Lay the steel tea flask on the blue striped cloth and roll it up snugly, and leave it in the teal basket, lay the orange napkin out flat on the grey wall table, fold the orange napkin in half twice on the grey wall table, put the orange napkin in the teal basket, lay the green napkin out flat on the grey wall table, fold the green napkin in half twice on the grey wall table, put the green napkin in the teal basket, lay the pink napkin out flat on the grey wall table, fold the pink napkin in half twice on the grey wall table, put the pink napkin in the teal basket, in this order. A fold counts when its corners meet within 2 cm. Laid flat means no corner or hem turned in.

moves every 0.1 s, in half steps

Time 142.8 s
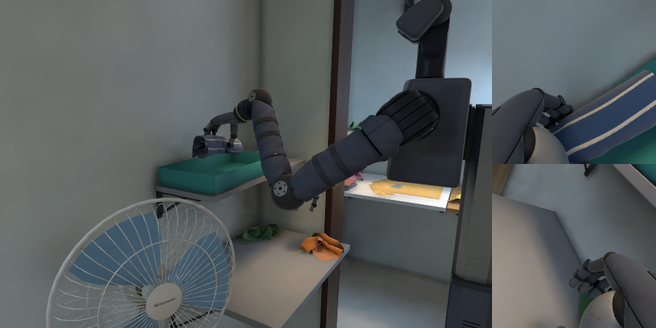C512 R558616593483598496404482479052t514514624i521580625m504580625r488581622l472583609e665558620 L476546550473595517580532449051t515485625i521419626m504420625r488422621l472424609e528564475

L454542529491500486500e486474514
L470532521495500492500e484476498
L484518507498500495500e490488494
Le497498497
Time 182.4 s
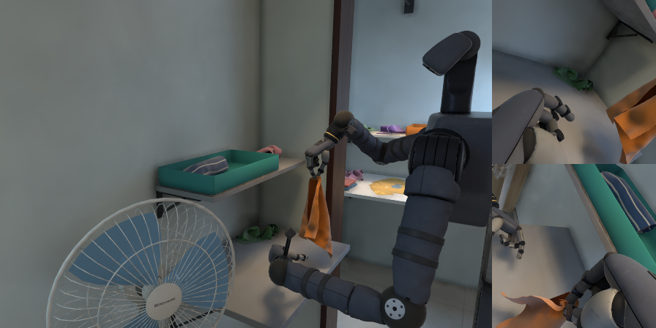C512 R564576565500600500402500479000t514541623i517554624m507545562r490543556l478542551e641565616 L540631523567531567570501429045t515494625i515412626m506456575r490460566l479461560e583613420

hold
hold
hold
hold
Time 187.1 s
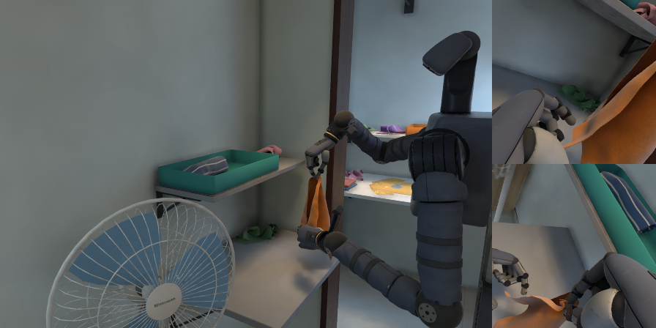C512 R564576565500600500402500479000t514541623i517554624m507545562r490543556l478542551e642564617 L559625548532541585591510461034t515487624i515420625m506456575r490460566l479461559e608619430

L498500499500498500500
hold
hold
Lt500496500i500504500
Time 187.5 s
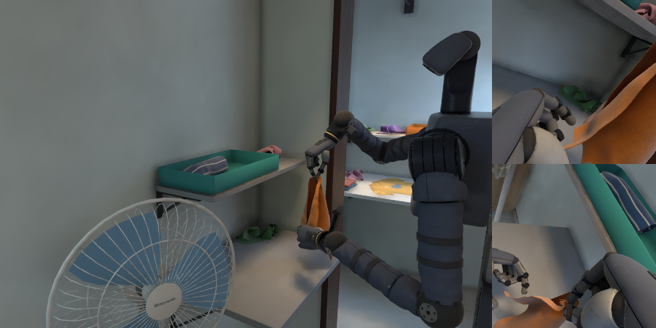C512 R564576565500600500402500479000t514541623i517554624m507545562r490543556l478542551e642565617 L559625548532541586592510461034t515486624i515420625m506456575r490460566l479461559e609619430

Lt500493500i500508500
Lt501491499i501508500m500500499r500500499
Lt500498500i500502500
Lt500497500i500504500
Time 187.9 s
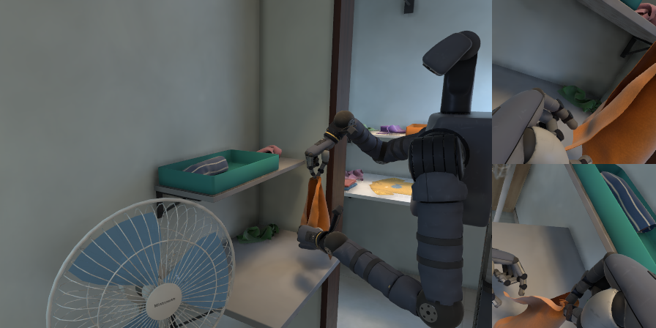C512 R564576565500600500402500479000t514541623i517554624m507545562r490543556l478542551e642565617 L559625548532541586592510461023t515480624i515427625m506456574r490460566l479461559e609619430

hold
Li500502500
Lt501486497i502513497m500500498r500500498l500500499
Lt500498500i500501500m500500501r500500501l500500501
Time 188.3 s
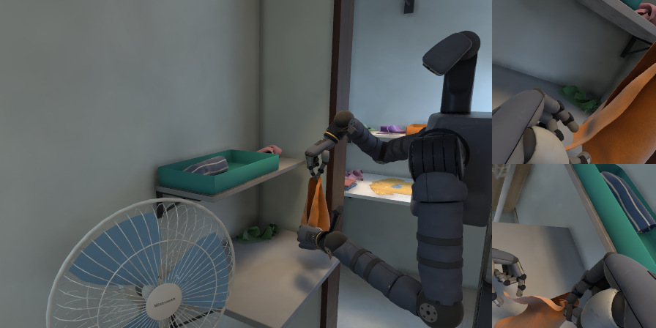C512 R564576565500600500402500479000t514541623i517554624m507545562r490543556l478542551e642565617 L559625548532541586592510461011t516472623i516435624m506457573r490460565l479461559e609619430

Lt500495499i500505499m500500501r499500500l500500499
Lt499503502i499497502r500500501l500500501
Lt499499501i499501501
Lt499498501i499501501
Lt500496500i500505500
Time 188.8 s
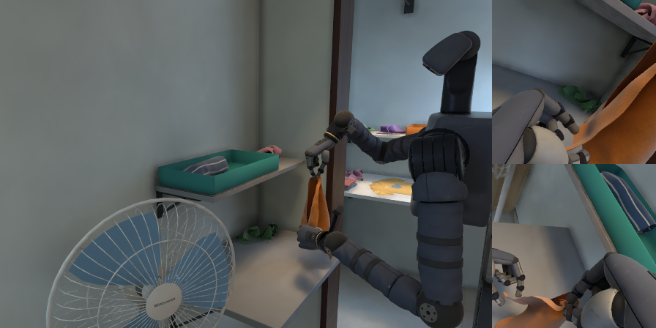C512 R564576565500600500402500479000t514541623i517554624m507545562r490543556l478542551e642565617 L559625548532541586592510461011t515471625i515434626m506457574r490460566l479461560e609619430

Lt501491498i501508498m500500499r500500499l500500499
Lt500498500i500503500m500500501r499500500l501500500
Lt500495499i500505499m500500499r500500499l500500499
Lt500500501i500500501m500500501r500500501l500500501
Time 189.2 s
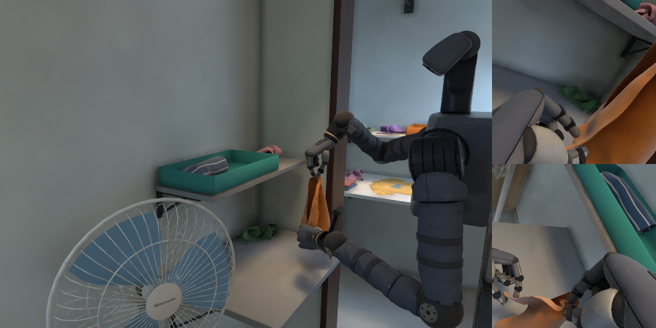C512 R564576565500600500402500479000t514541623i517554624m507545562r490543556l478542551e642565617 L559625548532541586592510461002t515465624i516441625m506457574r490460565l479461559e609619430

Lt500497501i501503501
Lt499497501i500502501
Lt499495500i500505500
Lt500494500i500506500
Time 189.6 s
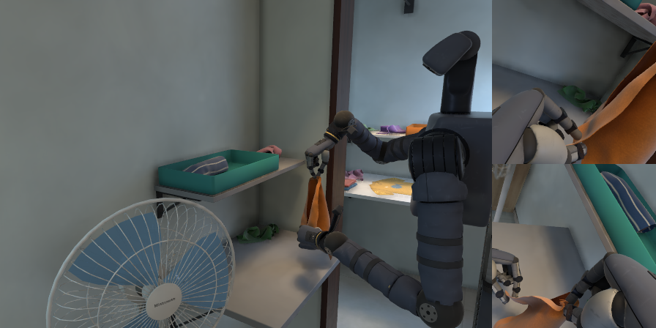C512 R564576565500600500402500479000t514541623i517554624m507545562r490543556l478542551e642565617 L559625548532541586592510461000t515462625i516444626m506457574r490460566l478461560e609619430

Lt501494500i501506500
Lt500494500i501507499
Lt500493499i501508498
Lt500491497i501509497l500500499
Lt502479492i504521492m500500497r500500497l501500498
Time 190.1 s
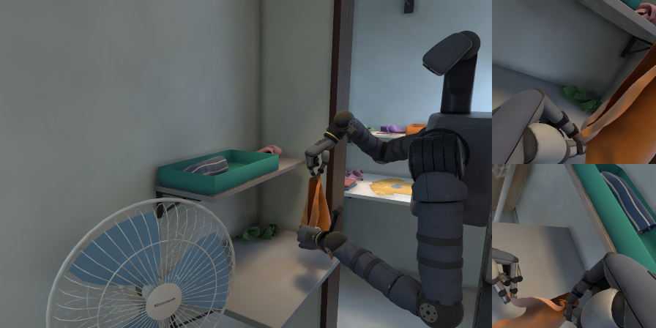C512 R564576565500600500402500479000t514541623i517554624m507545562r490543556l478542551e642565617 L559625548532541586592510461000t515459626i516446626m506457574r490460566l478461560e609619430

Lt504469485i507532484l501500497
Lt505465482i508535481m500500497r500500497
Li507534481m500500497r500500497l501500497
Lm500500497r500500497
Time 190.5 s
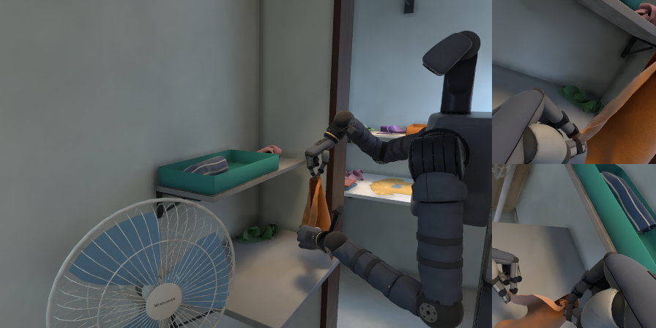C512 R564576565500600500402500479000t514541623i517554624m507545562r490543556l478542551e642565617 L559625548532541586592510461000t515458625i516446626m506457571r490460563l479461557e609619430

Lm500500497r500500497l501500498
Lm500500497r500500497l500500498
Lm500500497l500500498
Lt504468483m500500497r500499497l500500498
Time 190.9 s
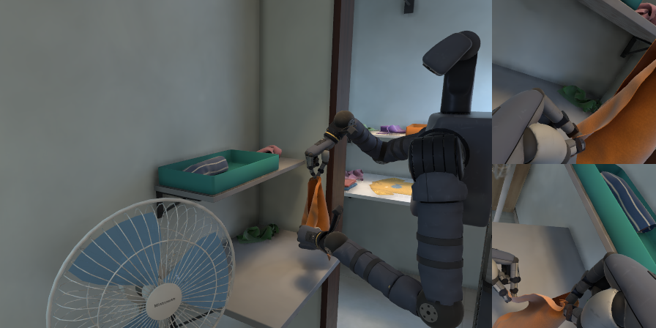C512 R564576565500600500402500479000t514541623i517554624m507545562r490543556l478542551e642565617 L559625548532541586592510461000t515457624i516446626m506457567r490460559l479461554e609619430

Lm500500497l500499498
Lm500499498
Lm500499498r499499499l500499499
Ll500499499
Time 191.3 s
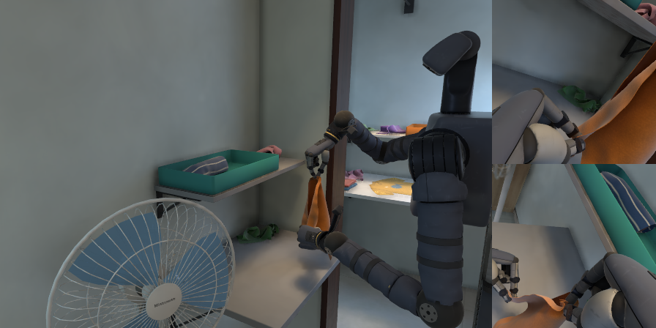C512 R564576565500600500402500479000t514541623i517554624m507545562r490543556l478542551e642565617 L559625548532541586592510461000t515457624i516446626m506456564r490459557l479460552e609619430

Lm500499499r500499499
Lr500498499l500499499
hold
hold
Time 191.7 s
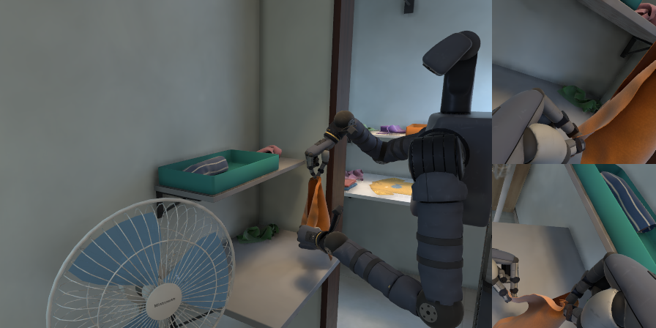C512 R564576565500600500402500479000t514541623i517554624m507545562r490543556l478542551e642565617 L559625548532541586592510461000t515457624i516446626m506455563r490457556l478459551e609619430

hold
hold
hold
hold
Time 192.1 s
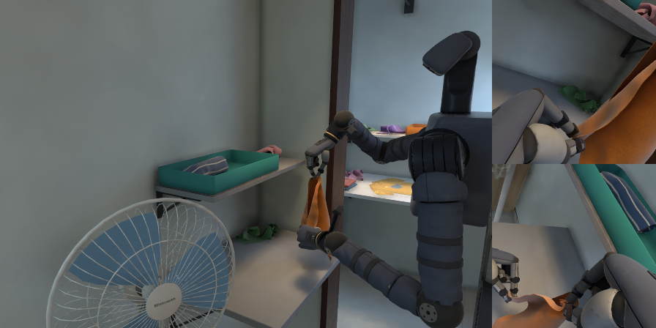C512 R564576565500600500402500479000t514541623i517554624m507545562r490543556l478542551e642565617 L559625548532541586592510461000t515457624i516446626m506455563r490457556l478458551e609619430

hold
hold
hold
hold
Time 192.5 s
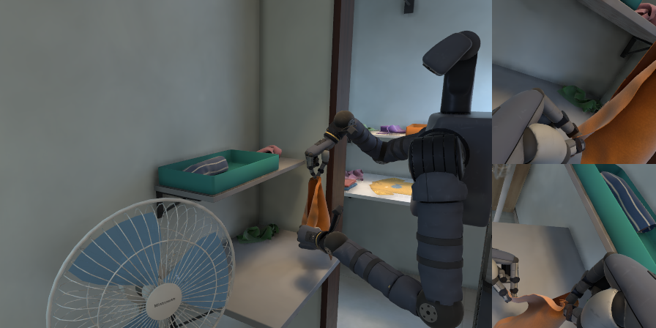C512 R564576565500600500402500479000t514541623i517554624m507545562r490543556l478542551e642565617 L559625548532541586592510461000t515457624i516446626m506455563r490457556l478458551e609619430

hold
R505500493498502499500 L501498492496504500500
R510500487496506499500 L501498481491510501500
R514504480495508496500 L502496468486514503500
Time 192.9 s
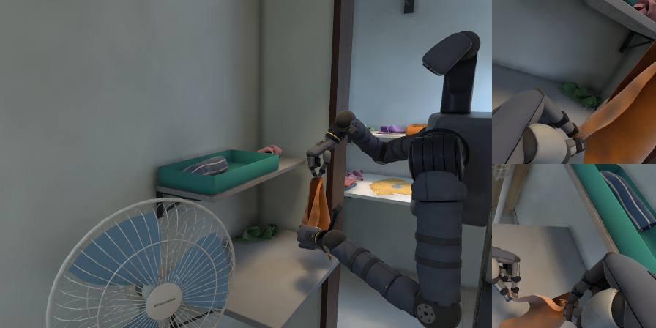C512 R565576563501600498402500482000t514541623i517554624m507545562r490543556l478542551e642565617 L559625545536545582590508456000t515457624i516446626m506455563r490457556l478458551e606619428

R518508475491510495500 L502494462481518504500
R520512471491512495500 L501494458481520504500
R522514472491512495500 L502496456480520503500
R522518472491510495500i505475487 L500496455480520503500
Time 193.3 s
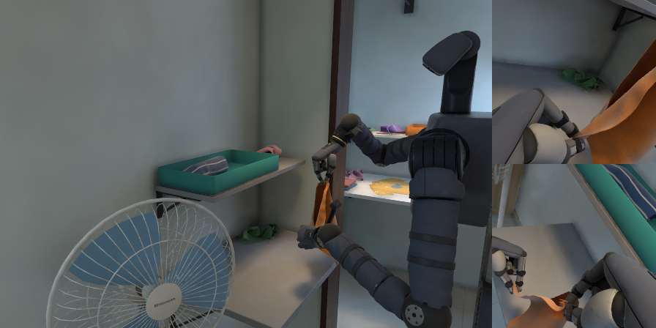C512 R570579556504600491401503490000t514541623i517554624m507545562r490543556l478542551e641567616 L560624535545558568582503443000t515456624i516446626m506455563r490457556l478458551e595615419

R522520472491512496500 L498496454480520503500
R522524470491512496500t505528487 L499498452481518504500
R522528470491512495500t505528486 L500500451481516505500
R524532471491512495500i505474486 L502500451480512507500
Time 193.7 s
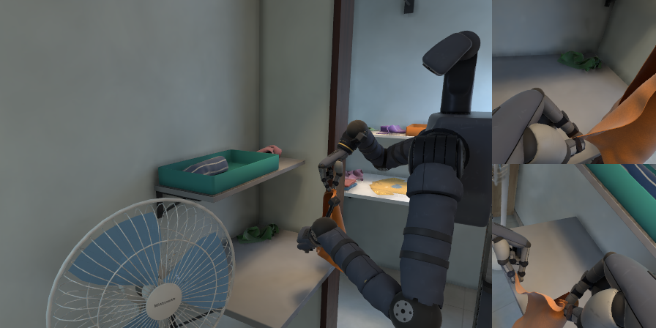C512 R575585550506598484400506499000t514541623i517554624m507545562r490543556l478542551e642571614 L560624523550569552574496433000t515456624i516446626m506455563r490457556l478458551e585609410

R524538473491512495500 L501502453482510508500
R523542475491512495500 L502506456484508509500
R520544476493512497500 L501508458484508507500
R518546477493510497500 L501508460484508507500
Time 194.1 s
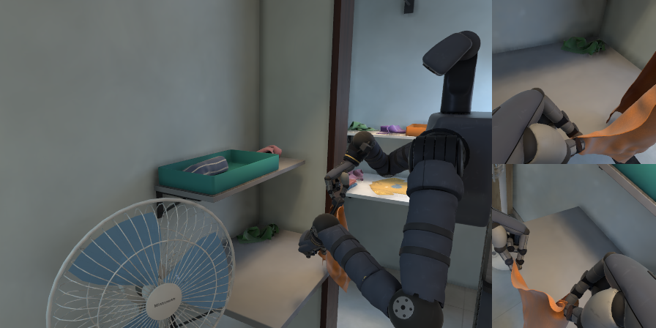C512 R580594544508597477401510508000t514541623i517554624m507545562r490543556l478542551e645578612 L561626513549577540571492430000t515456624i516446626m506455563r490457556l478458551e581604403

R514548480493510497500 L499510463486508508500
R510550485493512495500 L495510468486508508500
R507552488493512495500 L492510471484506509500
R504554491492512499500 L490510475486504509500
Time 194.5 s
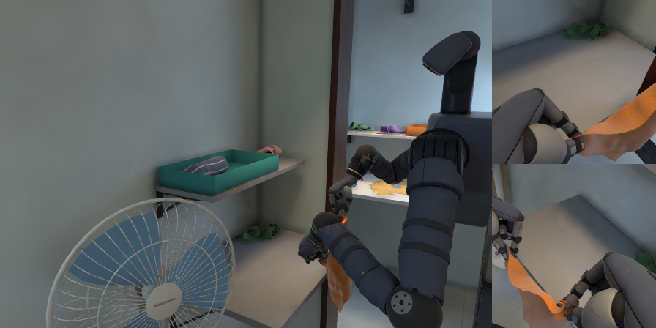C512 R582605540508595471402513516000t513541623i517554624m507545562r490543556l478542551e650585609 L559628506545585529568488427000t515456624i516446626m506455563r490457556l478458551e578599398

R502554494493510502500 L492512477488502508500
R500554494495510502500 L492514477491500507500
R500554494497510501500t506528486 L493514480491500507500
R500554494497510501500t507529486 L492514482491500507500
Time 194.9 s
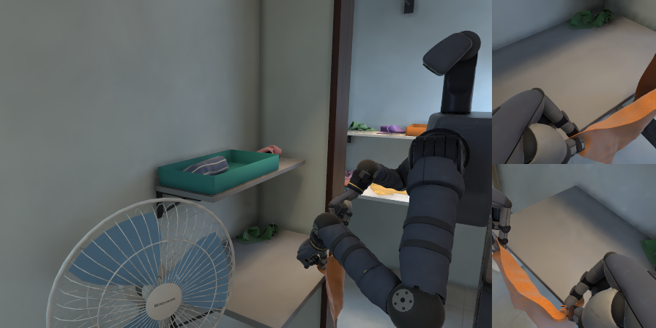C512 R582617539505594466403513523000t510543622i518550623m507545562r490543556l478542551e657590606 L557632501540589522568487428000t515456624i516446626m506455563r490457556l478458551e577597396

R500554496495510502500 L491516484493500508500
R501554498495510502500e530514490 L492516486492500510500
R501554498495510502500e526514489 L494516487490500509500
R501554496495510502500e525516484 L495516490491500507500
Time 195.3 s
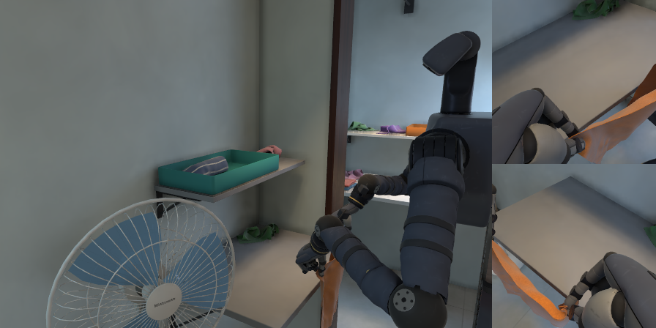C512 R582630538501593462405513529000t510544622i518550623m507545562r490543556l478542551e664594603 L555635497534593516569487429000t515456624i516446626m506455563r490457556l478458551e578596395

R500552496497510503500 L495516492493500506500
R499544497497508501500 L497514492496500505500
R501530498t510525487i504479488 L500510496496500505500
R502514501
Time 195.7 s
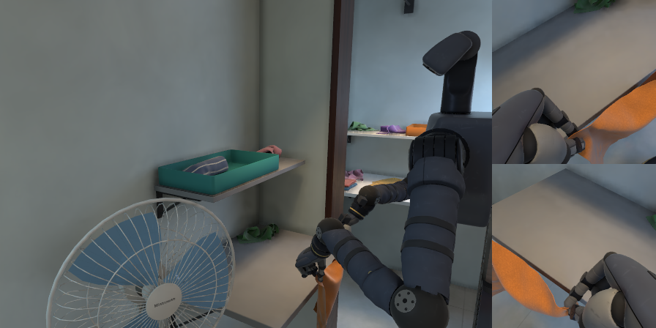C512 R581638537499592461407513533000t509545622i518549622m507545562r490543556l478542551e668597600 L555638496531594513570487429000t515456624i516446626m506455563r490457556l478458551e579597395

R502506501500502500500 L500500500
hold
R498498499
L500500500
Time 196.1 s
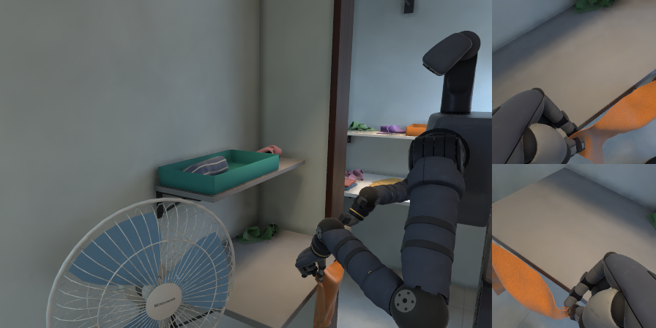C512 R581638537499592461407513534000t509545622i518548622m507545562r490543556l478542551e668598599 L555638496531594513570487429000t515456624i516446626m506455563r490457556l478458551e579597395

hold
hold
hold
hold
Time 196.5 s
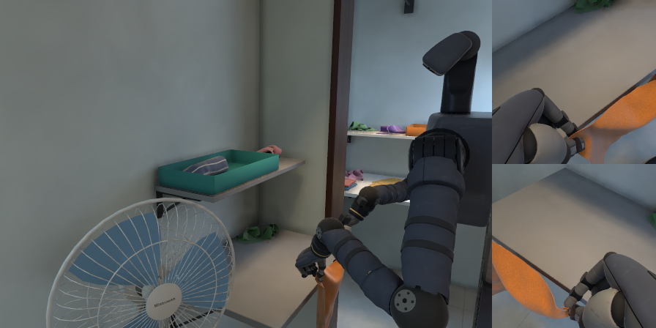C512 R581638537499592461407513534000t509545622i518548622m507545562r490543556l478542551e668598599 L555638496531594513570487429000t515456624i516446626m506455563r490457556l478458551e579597395

hold
hold
hold
hold
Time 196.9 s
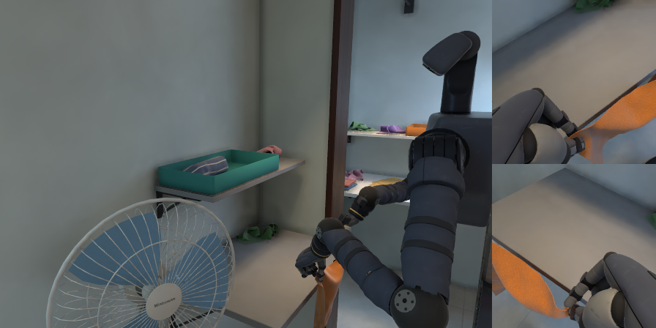C512 R581638537499592461407513534000t509545622i518548622m507545562r490543556l478542551e668598599 L555638496531594513570487429000t515456624i516446626m506455563r490457556l478458551e579597395

hold
hold
hold
hold
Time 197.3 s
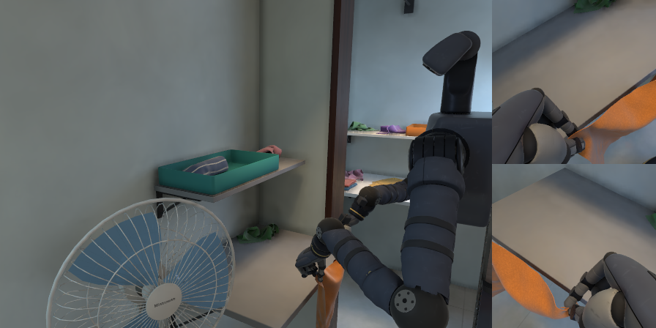C512 R581638537499592461407513534000t509545622i518548622m507545562r490543556l478542551e668598599 L555638496531594513570487429000t515456624i516446626m506455563r490457556l478458551e579597395

hold
hold
hold
hold
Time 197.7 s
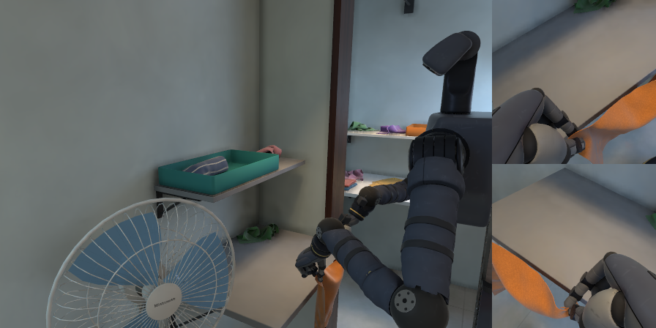C512 R581638537499592461407513534000t509545622i518548622m507545562r490543556l478542551e668598599 L555638496531594513570487429000t515456624i516446626m506455563r490457556l478458551e579597395

hold
hold
hold
hold
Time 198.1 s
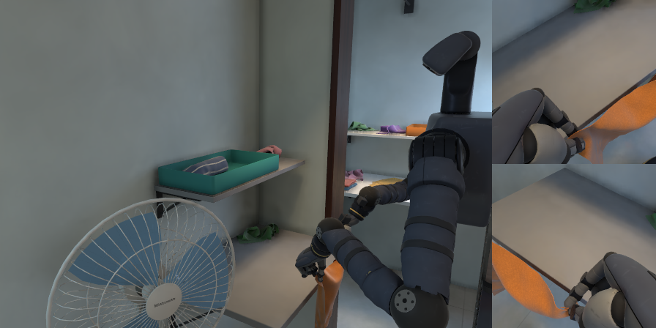C512 R581638537499592461407513534000t509545622i518548622m507545562r490543556l478542551e668598599 L555638496531594513570487429000t515456624i516446626m506455563r490457556l478458551e579597395

hold
hold
hold
hold
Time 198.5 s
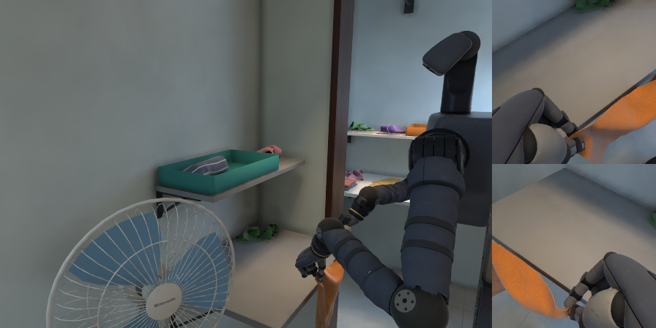C512 R581638537499592461407513534000t509545622i518548622m507545562r490543556l478542551e668598599 L555638496531594513570487429000t515456624i516446626m506455563r490457556l478458551e579597395

hold
hold
hold
hold
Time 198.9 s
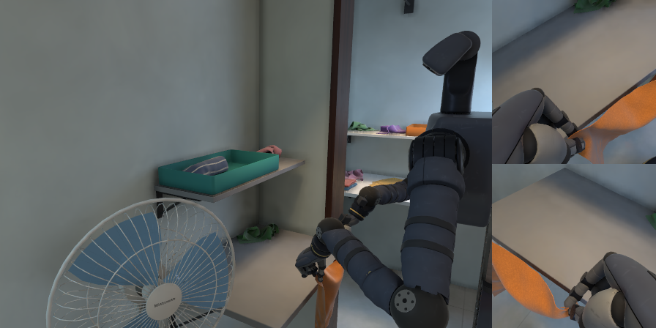C512 R581638537499592461407513534000t509545622i518548622m507545562r490543556l478542551e668598599 L555638496531594513570487429000t515456624i516446626m506455563r490457556l478458551e579597395

hold
hold
hold
hold
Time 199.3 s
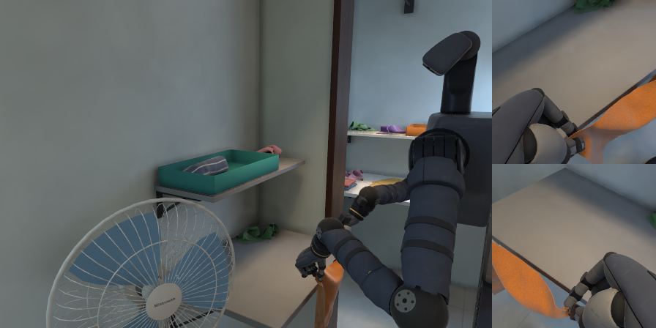C512 R581638537499592461407513534000t509545622i518548622m507545562r490543556l478542551e668598599 L555638496531594513570487429000t515456624i516446626m506455563r490457556l478458551e579597395

hold
hold
hold
hold
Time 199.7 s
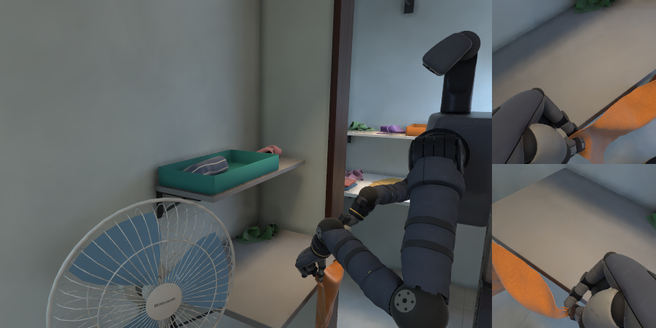C512 R581638537499592461407513534000t509545622i518548622m507545562r490543556l478542551e668598599 L555638496531594513570487429000t515456624i516446626m506455563r490457556l478458551e579597395

hold
hold
hold
hold
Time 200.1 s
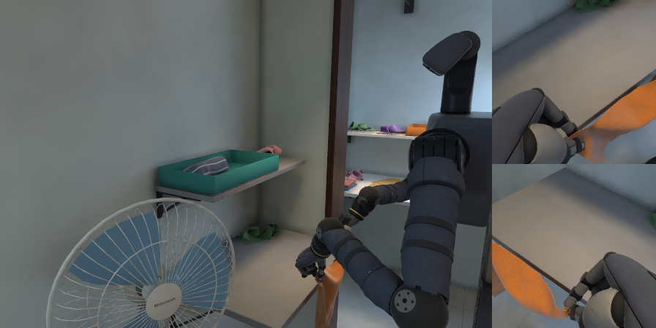C512 R581638537499592461407513534000t509545622i518548622m507545562r490543556l478542551e668598599 L555638496531594513570487429000t515456624i516446626m506455563r490457556l478458551e579597395

hold
hold
hold
hold
hold
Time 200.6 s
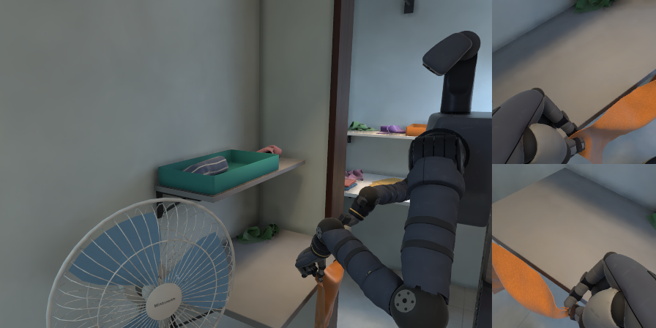C512 R581638537499592461407513534000t509545622i518548622m507545562r490543556l478542551e668598599 L555638496531594513570487429000t515456624i516446626m506455563r490457556l478458551e579597395

hold
hold
hold
hold
hold
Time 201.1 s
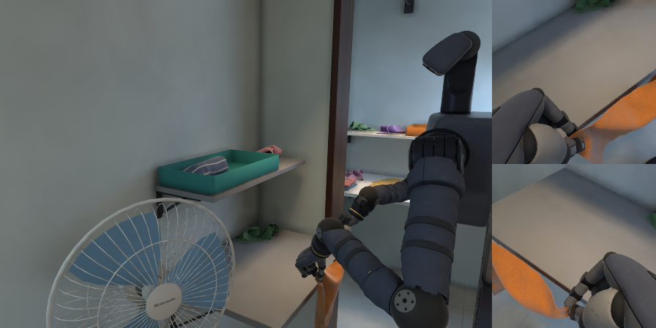C512 R581638537499592461407513534000t509545622i518548622m507545562r490543556l478542551e668598599 L555638496531594513570487429000t515456624i516446626m506455563r490457556l478458551e579597395

hold
hold
hold
R501500503503504499500
R501498503508508497500 L500500500500498500500
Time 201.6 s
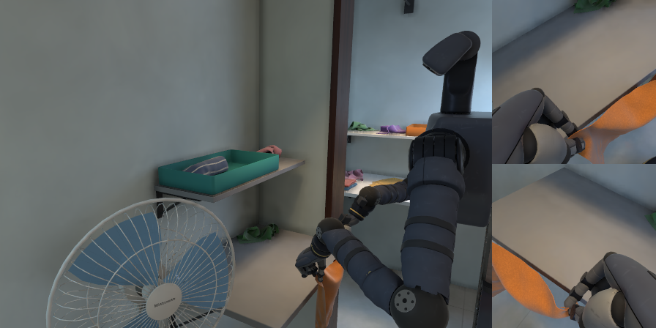C512 R581638537498592461407513535000t509545622i518548622m507545562r490543556l478542551e668598599 L555638496531594513570487429000t515456624i516446626m506455563r490457556l478458551e579597395

R503496503512514492500 L499500497497496501500
R503496503515518489500 L499500497497496501500
R503496503517520489500 L498500499499496502500
R502496505517520489500t510525487 L501500498497496501500
